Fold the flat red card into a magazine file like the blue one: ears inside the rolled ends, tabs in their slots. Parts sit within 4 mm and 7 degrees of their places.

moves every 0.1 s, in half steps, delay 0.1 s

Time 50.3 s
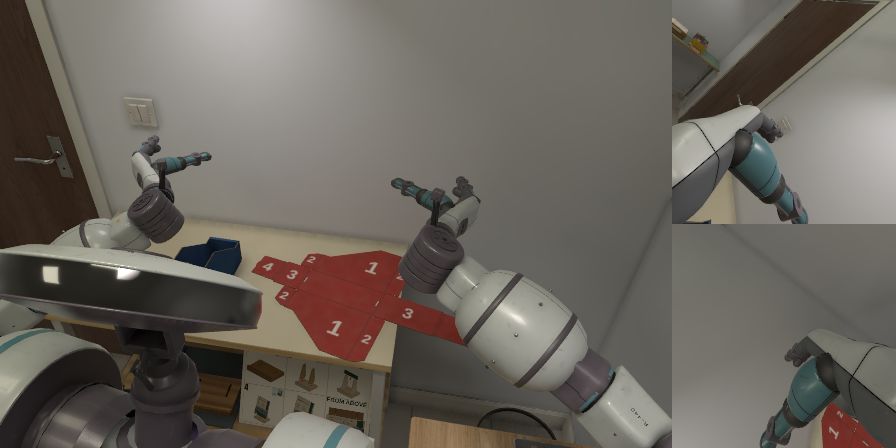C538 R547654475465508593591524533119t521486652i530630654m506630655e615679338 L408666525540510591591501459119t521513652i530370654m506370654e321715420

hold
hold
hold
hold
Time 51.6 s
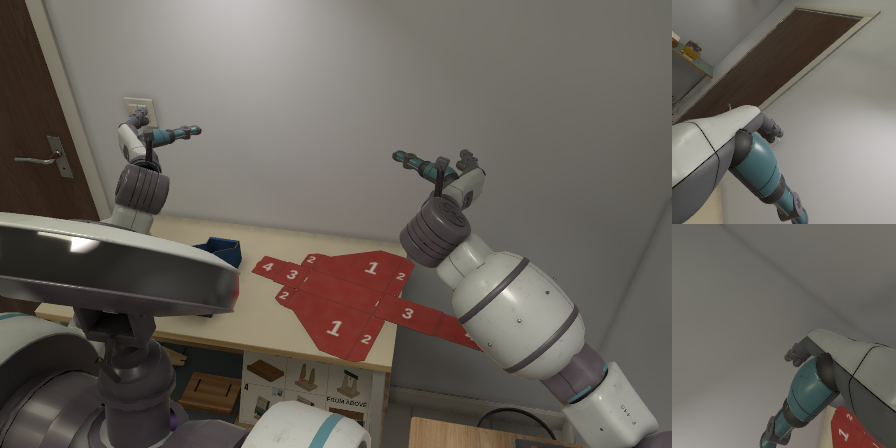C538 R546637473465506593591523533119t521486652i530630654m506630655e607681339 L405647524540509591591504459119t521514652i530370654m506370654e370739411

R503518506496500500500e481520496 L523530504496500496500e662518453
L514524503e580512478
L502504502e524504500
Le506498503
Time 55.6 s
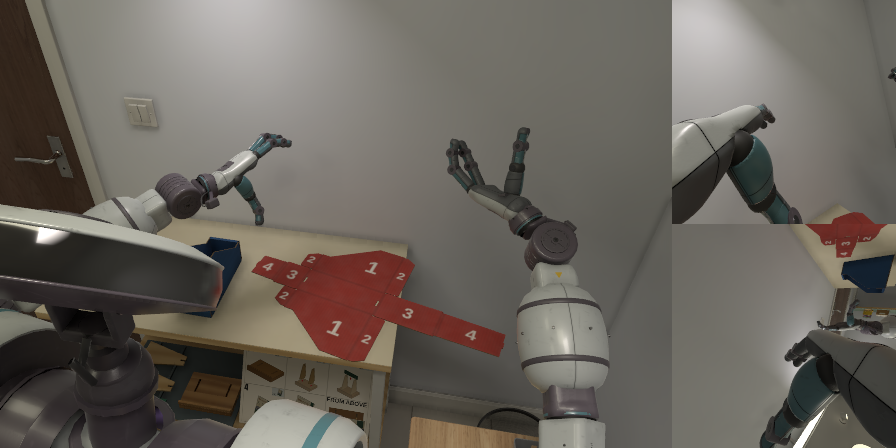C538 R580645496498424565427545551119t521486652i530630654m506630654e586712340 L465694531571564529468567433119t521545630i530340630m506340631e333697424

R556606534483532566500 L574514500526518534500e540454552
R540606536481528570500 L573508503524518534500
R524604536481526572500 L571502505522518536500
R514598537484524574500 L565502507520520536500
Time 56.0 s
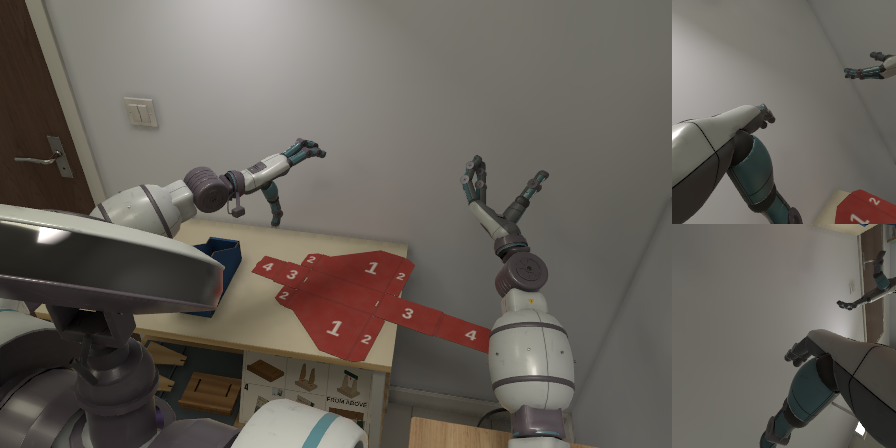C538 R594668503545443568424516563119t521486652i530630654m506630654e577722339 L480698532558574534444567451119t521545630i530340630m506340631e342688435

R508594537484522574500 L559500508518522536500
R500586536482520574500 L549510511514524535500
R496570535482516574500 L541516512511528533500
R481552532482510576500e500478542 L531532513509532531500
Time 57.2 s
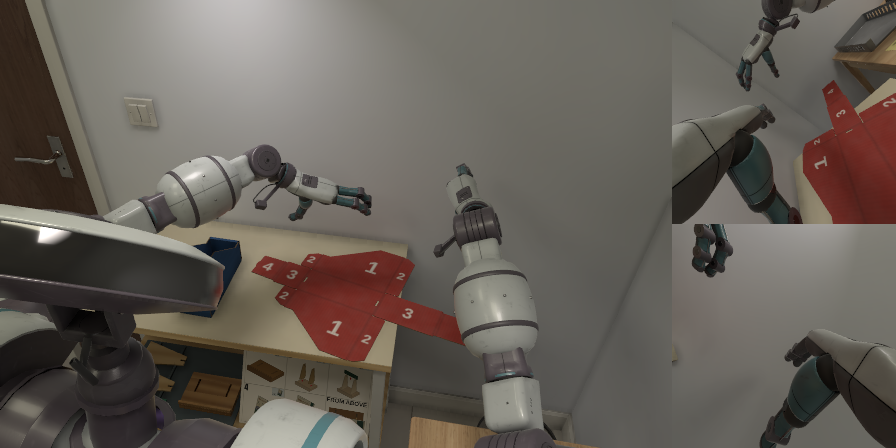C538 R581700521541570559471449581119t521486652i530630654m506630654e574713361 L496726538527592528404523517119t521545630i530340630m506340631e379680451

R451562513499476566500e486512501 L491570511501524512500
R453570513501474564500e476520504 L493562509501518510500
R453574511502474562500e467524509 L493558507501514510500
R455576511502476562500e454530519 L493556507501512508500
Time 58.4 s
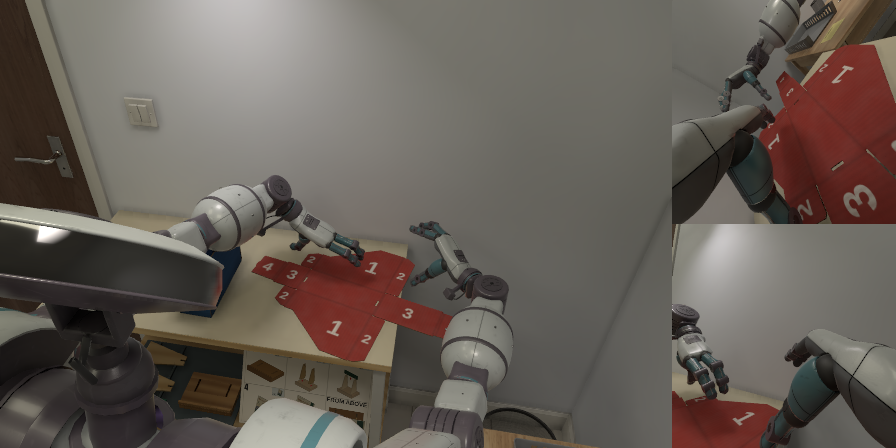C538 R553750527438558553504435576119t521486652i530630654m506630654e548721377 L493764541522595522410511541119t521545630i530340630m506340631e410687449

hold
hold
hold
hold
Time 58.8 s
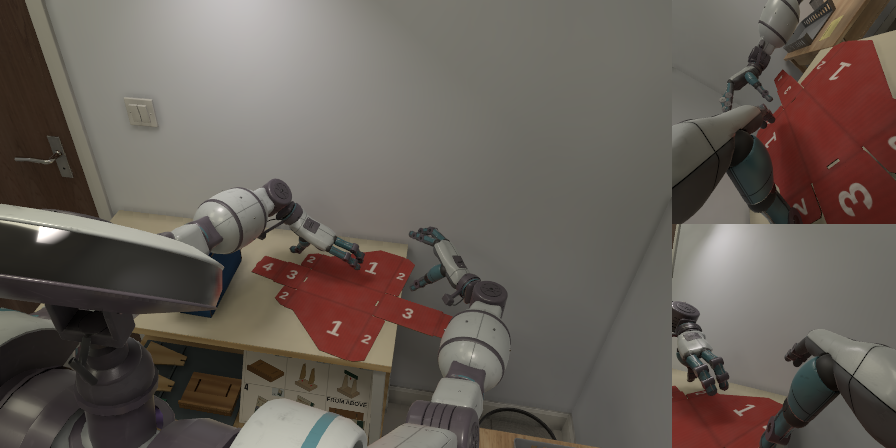C538 R552752527438558553504435576119t521486652i530630654m506630654e547721378 L492766541521595523409510541119t521545630i530340630m506340631e410687449

L502500502
R502500500 L502500502
R502500500
hold
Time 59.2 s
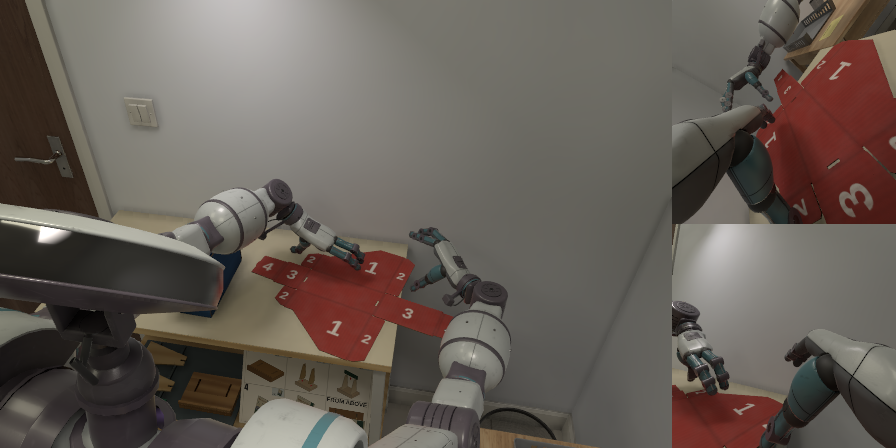C538 R553752527438558553504435576119t521486652i530630654m506630654e547721378 L493766542521595523409510541119t521545630i530340630m506340631e411687449

hold
R498528498 L504526500
R498554498 L506550499
R498558498 L508554497e593484488
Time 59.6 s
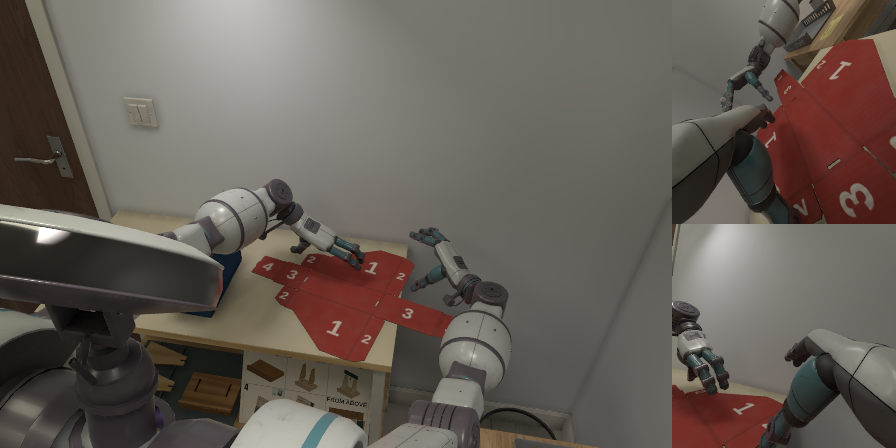C538 R553754527438558553504435576119t521486652i530630654m506630654e547720379 L493767542521595523409510541119t521545630i530340630m506340631e413687448

R504534500 L504534498e581478490
R501510492500498500500 L501512492498498502500e508502495
R498508482 L503514472492498503500e436536501
R496504478498498498500 L500510466488498503500t503499501e416542505
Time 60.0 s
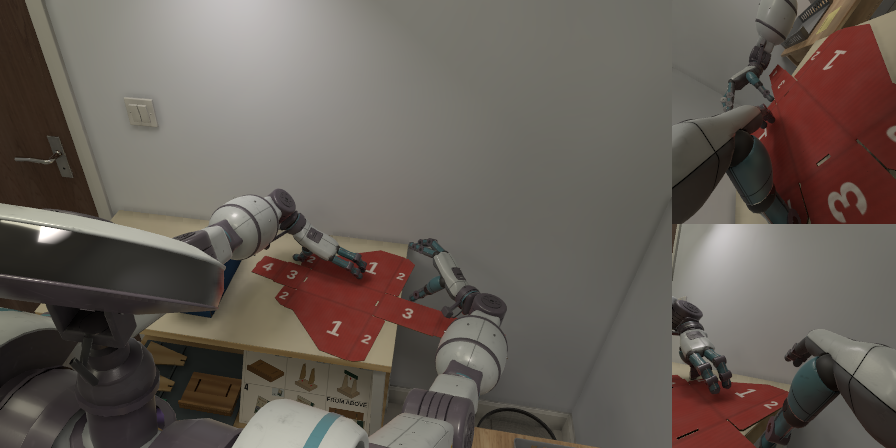C538 R553762526438557553504435576119t521486652i530630654m506630654e545718382 L495774541520595523409509541119t519545629i530340630m506340631e426684446

R498496478500496498500 L506506459486498501500e434534501
R503498472500494500500 L509506453484496502500t506499501e447530495
R504500465500494502500 L511506447482494502500t507499501e449528493
R502500462500494502500 L508506443482494500500t507499501e451524493
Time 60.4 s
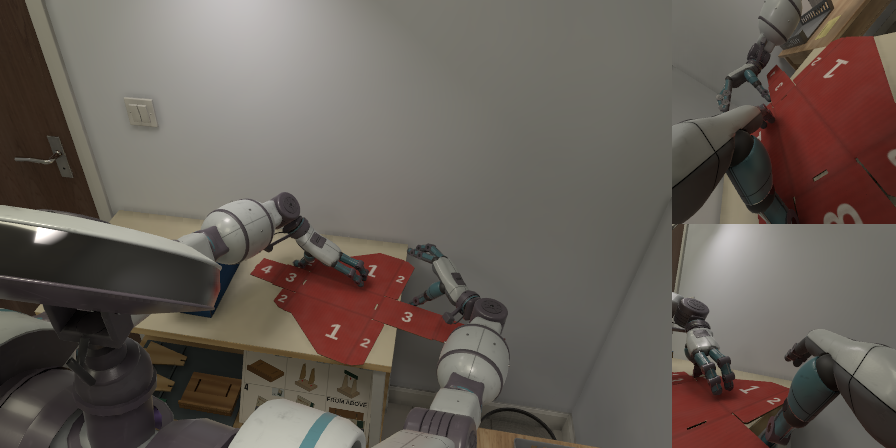C538 R552762521437559551501435576119t521486652i530630654m506630654e547724375 L495775533514598516408507539119t518545629i530340630m506340631e412691447

R500498462500492500500 L504506441482494500500t506499501
R502496464502492500500e519514466 L500506440484494500500t507499501
R502500464500492500500e519514466 L500508440484492500500
R502504462500492502500e515514466 L500508438484492500500
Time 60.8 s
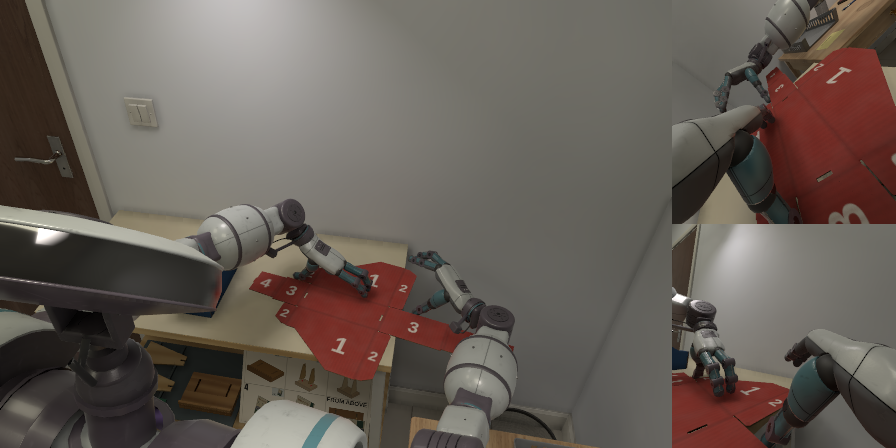C538 R553762513435558548498435576119t521486652i530630654m506630654e549728368 L496775521509599507407506535119t522545629i530340630m506340631e402694446

R504498463500492502500e511512471 L502506438482492498500t504498502
R502500462500492500500e511512469 L500506440482492498500
R501478472e513510469 L498498458486494497500
R500450484e517506470 L498486480
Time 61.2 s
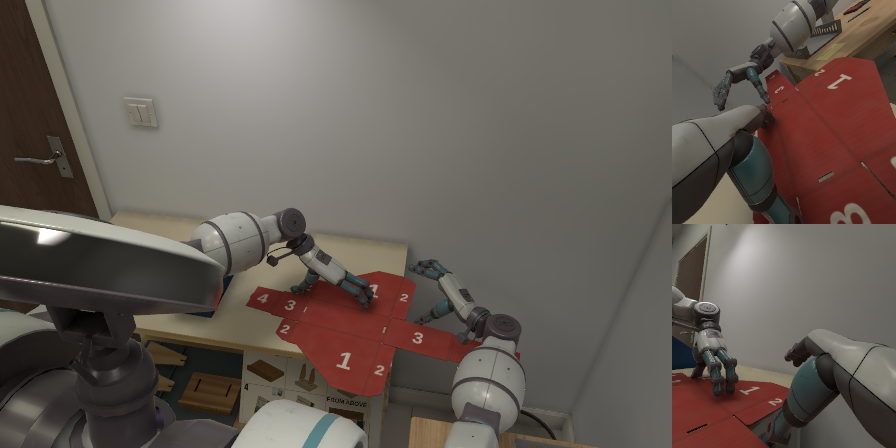C538 R553763504432558544494435576119t521486652i530630654m506630654e552731361 L496775509506600498405506530119t523545629i530340630m506340631e393697445

R492452465496502502500e518520440 L498476498t501497502
R480478426490506505500e517540394 L496470504500498496500t498499500
R471504392489510507500e514550362 L491472509502500502500t497501499
R468506385489510507500e511544358 L486474516507500507500t497501499
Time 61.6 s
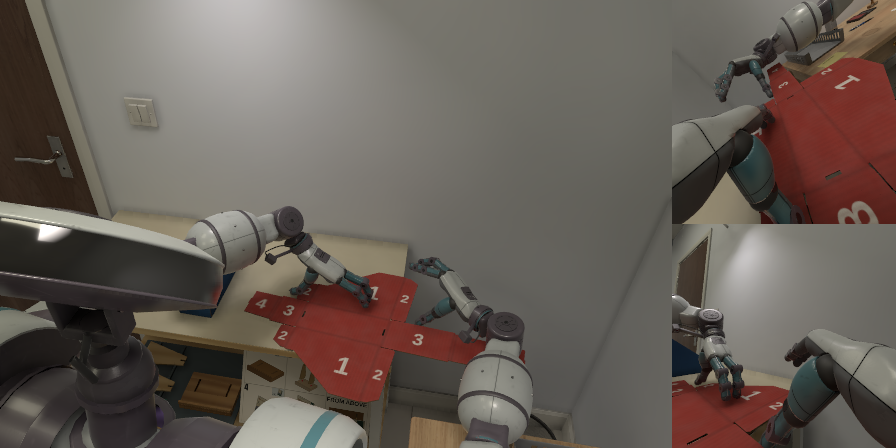C538 R551755496432559543495438578119t521486652i530630654m506630654e556736347 L496771507507600495404508528119t524543631i530340630m506340631e389696446

R468506385489508507500e510530364 L482478524509500509500t498501499
R468512387489508507500e511520368 L479492526511500511500
R468512389489508507500 L479498528511500513500
R469510391488508505500 L479496528513500513500
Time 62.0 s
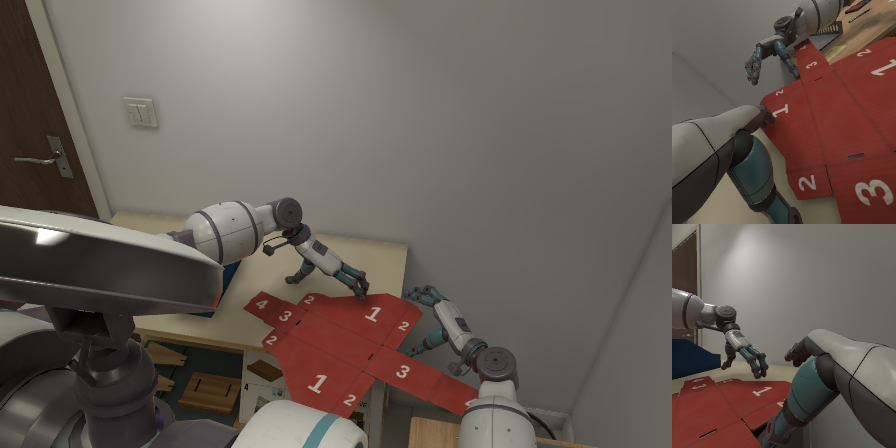C538 R545756472433560543504444583119t521486652i530630654m506630654e558743318 L492767512501600501404501529119t521544630i530340630m506340631e388691447

R478508420492504505500 L486496520509500509500
R490502465
R498502496
hold
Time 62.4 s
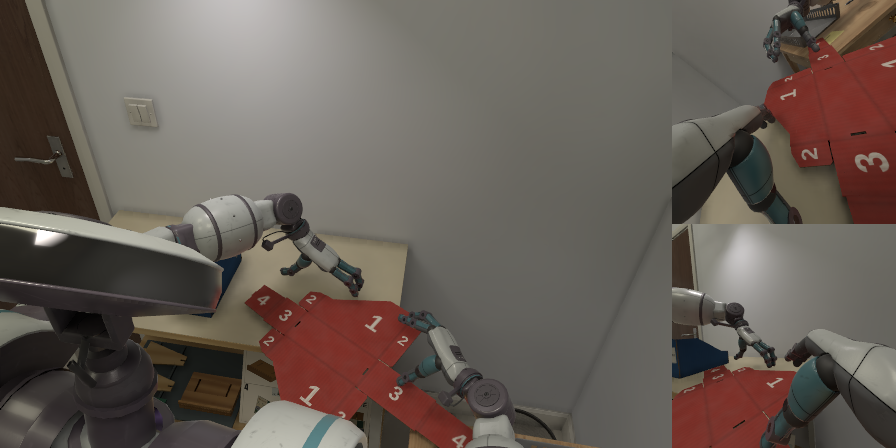C538 R540757455433561543509449585119t521486652i530630654m506630654e559743299 L489766516495600507404493528119t521544630i530340630m506340631e388689449

hold
R502500500500500500500
hold
L498500496
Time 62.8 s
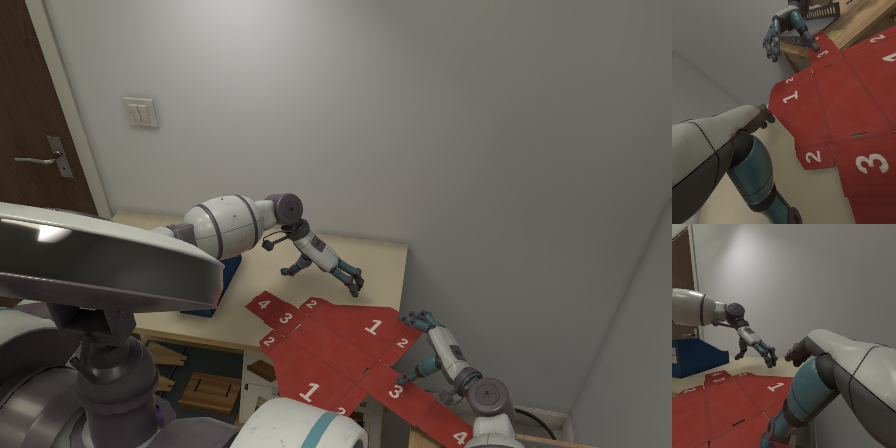C538 R540758456433561543509449586119t521486652i530630654m506630654e559743300 L489767516495600507404493528119t521544630i530340630m506340631e388689449

hold
hold
R498500500
hold
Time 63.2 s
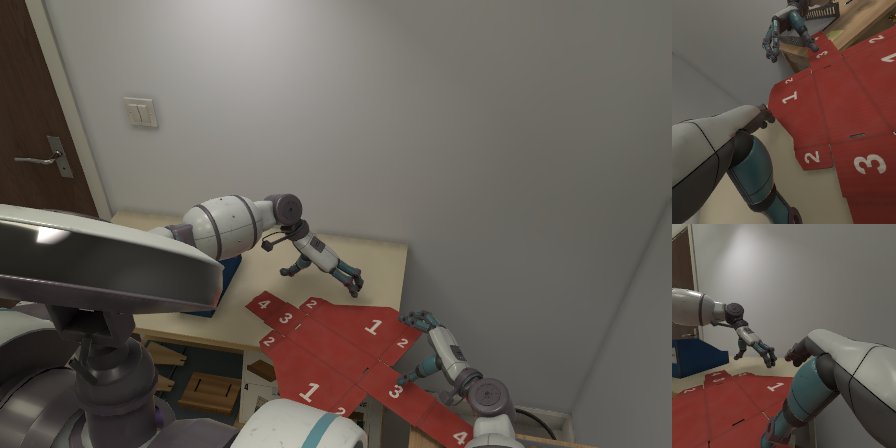C538 R540758456433561543509449586119t521486652i530630654m506630654e559743300 L488767516495600507404493528119t521544630i530340630m506340631e387689449

R495500492500502498500 L497500490502500498500
R483502470497510494500 L485502467507500493500
R467500449495516492500 L468506445511500487500
R457498436495518490500 L459504434512500483500e386520468
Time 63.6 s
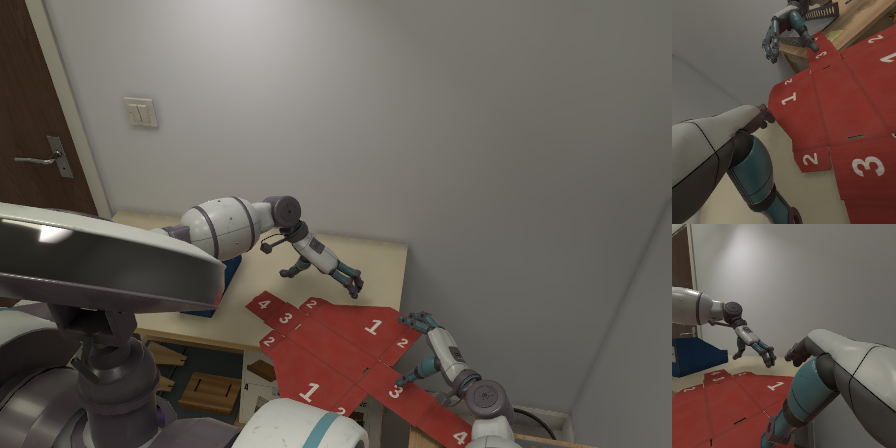C538 R539758454435562544510450586119t521486652i530630654m506630654e560742296 L488767513497600509404494528119t521544630i530340630m506340631e382690448

R455494436497518490500 L461502432512500483500
R457500438497518490500 L465504433510500483500
R462508446495516490500 L467512437510500485500
R474518460495514492500 L471516449509500487500
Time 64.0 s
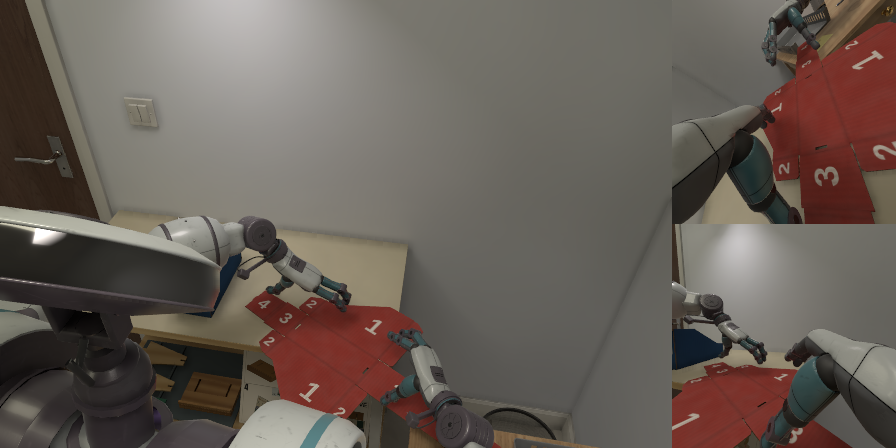C538 R530758441446568550518452586119t521486652i530630654m506630654e559740279 L480767500508598518404503528119t521544630i530340630m506340631e360694440

R483528476497510494500 L478520462507500489500
R495540492 L488528479
R507540507 L497530494
R516534516 L504524502e506504501
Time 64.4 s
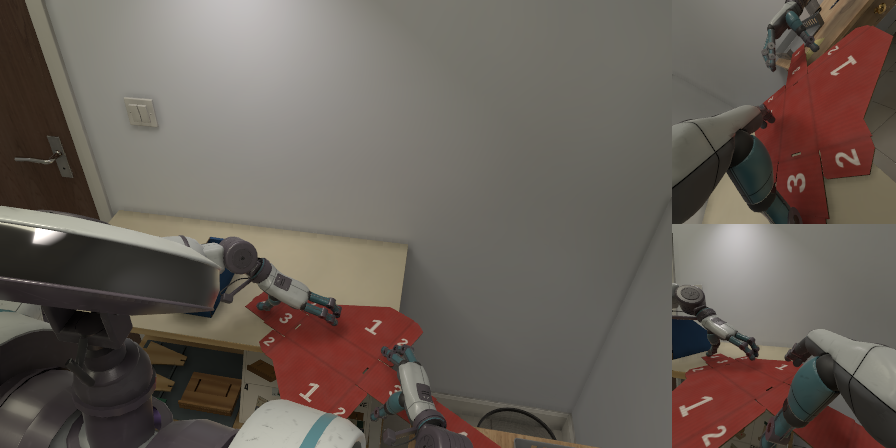C538 R526763435453571552523452585119t521486652i530630654m506630654e548744271 L475771492515596523404508528119t521544630i530340630m506340631e349697434

R516522516 L502518502
R509510509 L498510500
hold
hold
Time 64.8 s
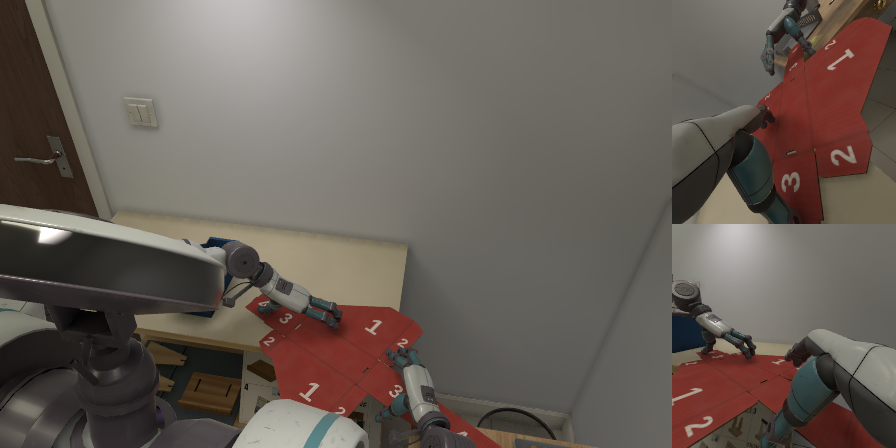C538 R529768438453571552523452585119t521486652i530630654m506630654e552743274 L476774492514596523404507527119t521545629i530340630m506340631e350697434

Lt502499501
hold
hold
R496498502 Lt502499501
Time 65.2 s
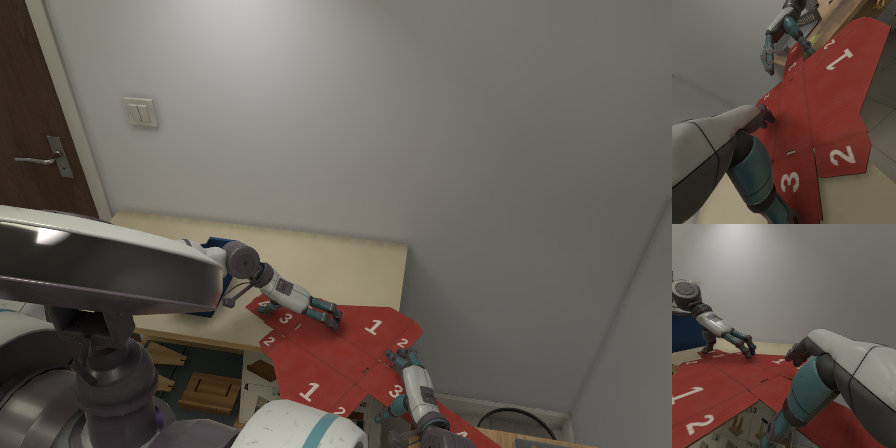C538 R529768438453571552523453585119t521486652i530630654m506630654e552743274 L476774492513596523404507528119t520545629i530340630m506340631e350697434

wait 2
R500500502 Lt503499501
hold
Lt503498501
R505500508
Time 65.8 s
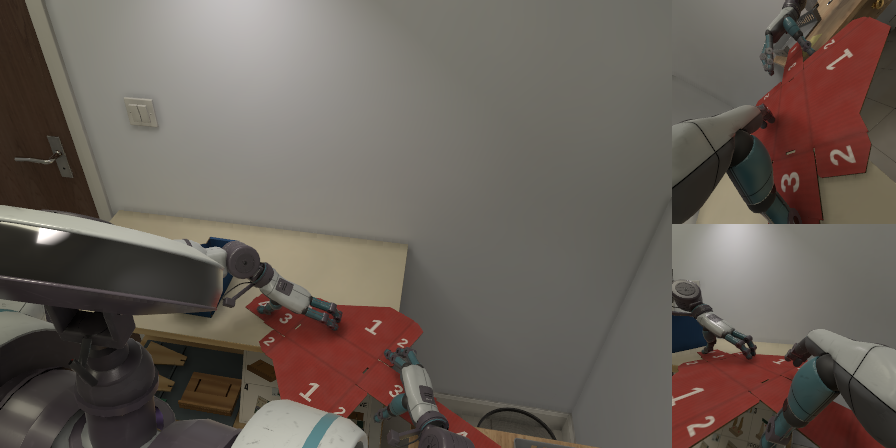C538 R529768438453571552523453585119t521486652i530630654m506630654e551743274 L476774492513596523404507528119t521545629i530340630m506340631e350697434

R514498517 Lt503498502
R523496526500498500500
R529498531500496502500
R532500537502494504500e546480539
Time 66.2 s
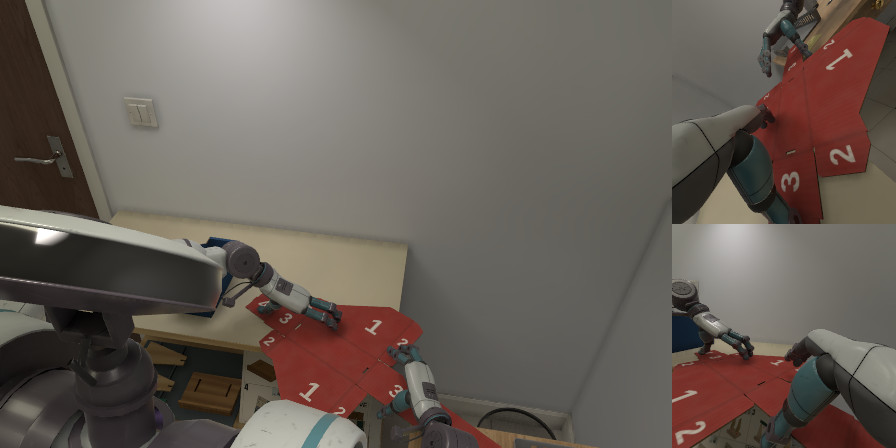C538 R531768441452571552522452585119t521486652i530630654m506630654e554743277 L476774492513596523404507528119t521545630i530340630m506340631e350697434

R535500543502492504500e549478547
R533500547502492504500e544482552
R535500549503492506500
R533500549503492506500
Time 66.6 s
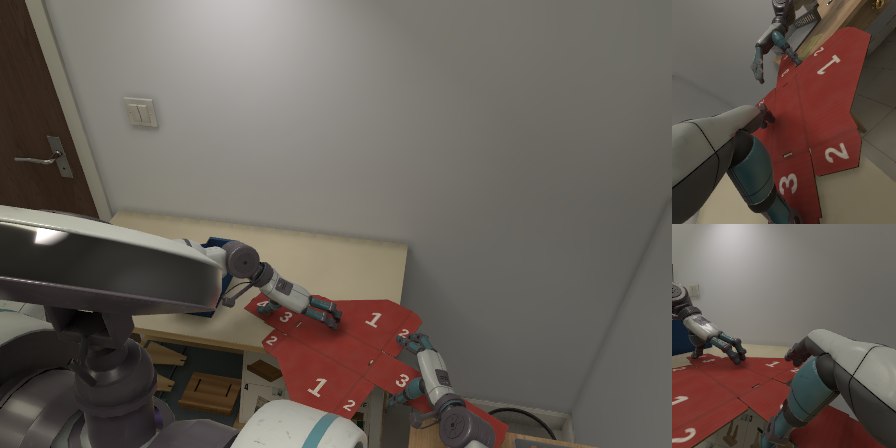C538 R538767449448569550519452586119t522486652i530630654m506630654e564739287 L476774492513596523404507528119t522545629i530340630m506340631e350697434

R531498549502490504500
R527500549502490504500 Lt501497502
R527500551503490506500
R527500551503492506500
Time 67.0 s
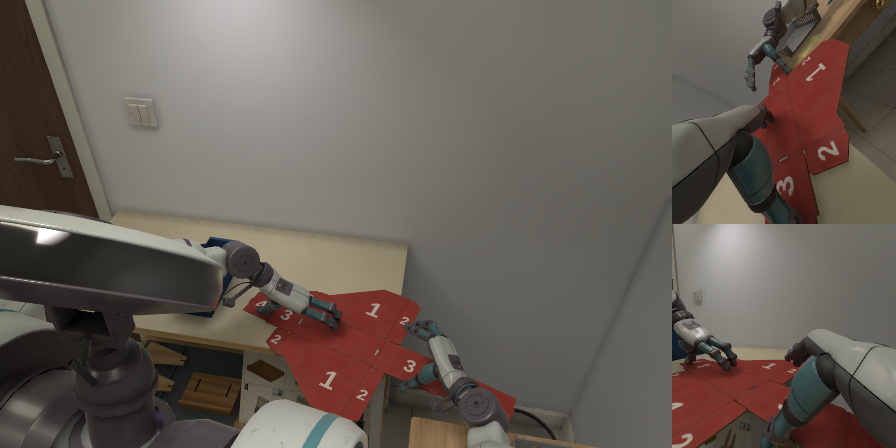C538 R544767459442566548515451586119t522486652i530630654m506630654e564740299 L476774492513596524404506528119t522545629i530340630m506340631e350697434

R525500552502492504500
R521502550500492504500 Lt501497502
R519500548500492504500t499500500
R514500541500494504500
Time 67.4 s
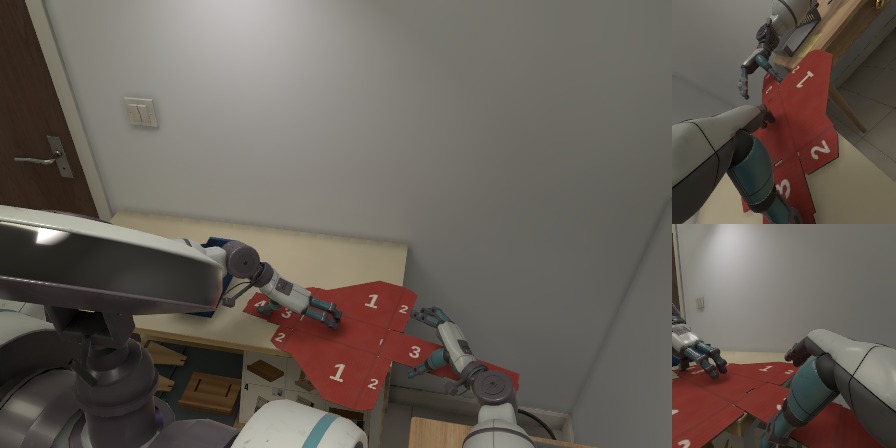C538 R549767469436563545511450586119t522486652i530630654m506630654e561742313 L476774492513596524404506528119t522545630i530340630m506340631e350697434

R511502531500496502500
R505502514 L500500500
R499500494500498500500 L500490500
R496500480 L500480500
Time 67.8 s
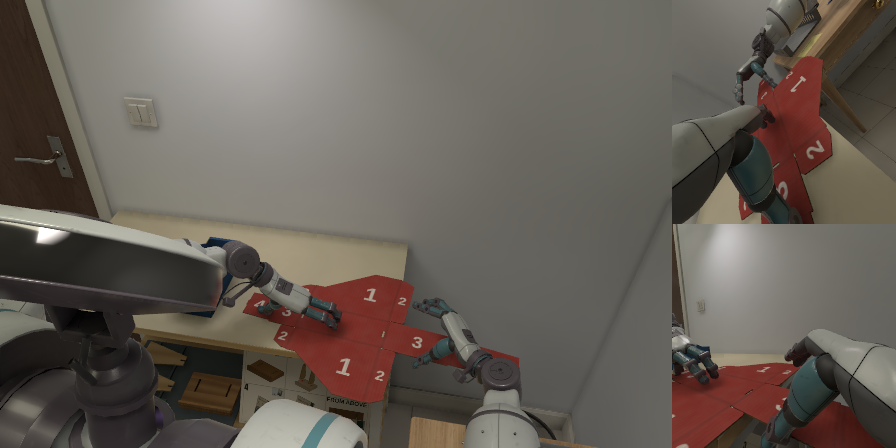C538 R551767476433561543509450586119t521486652i530630654m506630654e560741322 L476774492513596523404506528119t521544630i530340630m506340631e350697434

R494500479e505500475 L500474500
R487500469e504502463 L505466510498500500500t500502499
R477504454e501506448 L515460525494500505500t499502498
R474506444e496506438 L529468551489500513500t499502498
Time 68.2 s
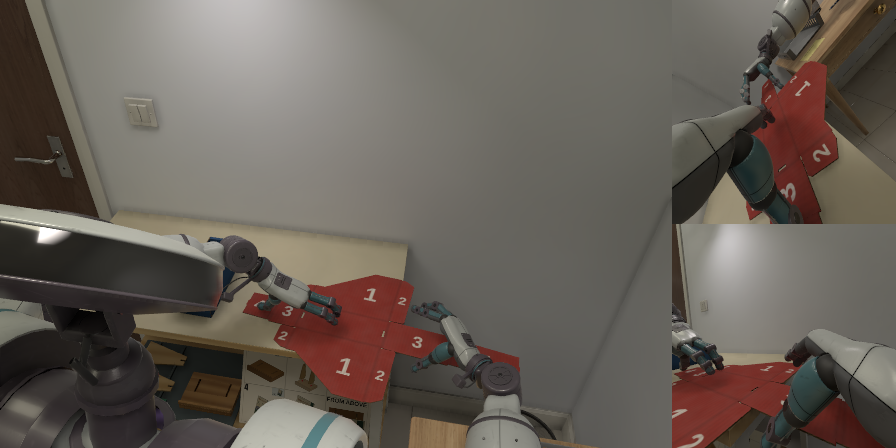C538 R549767471433561542508450586119t521486652i530630654m506630654e561741317 L476769493514596523404508528119t522542632i530340630m506340631e349695435

R472504445t501500500e496506438 L542486576484500520500
R472506447e494504440 L550498591482500524500
R472510445500500502500e494504440 L550506593480500524500
R480502462 L537500569488500517500
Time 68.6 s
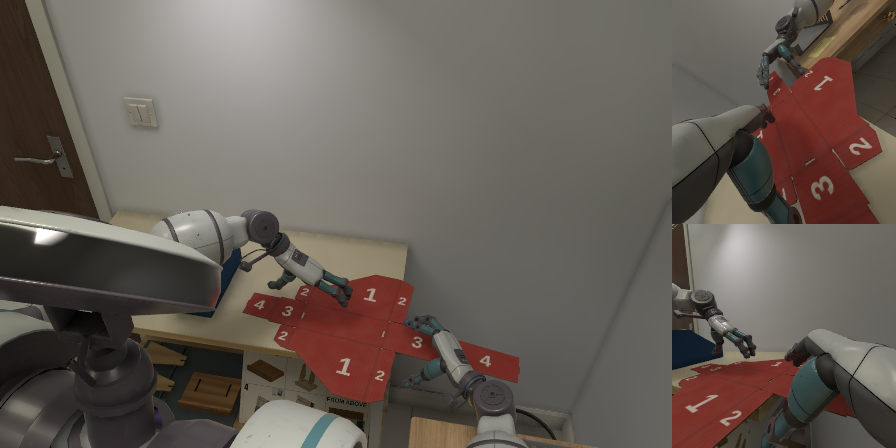C538 R543768459433561542509450586119t522486652i530630654m506630654e561742304 L483765506503599513404499528119t521543631i530340630m506340631e369691444

R490500481 L517498528495500511500
L498502504
hold
hold
